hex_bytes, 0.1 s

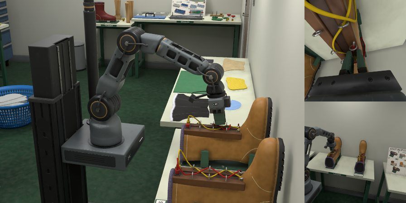R 261 626 1404, 18 98 -6, 27 1 96, 12. Base. Camera 799, 0 36 93, 100 0 0

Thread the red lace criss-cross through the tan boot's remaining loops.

8098047C78038547FFD15800800800
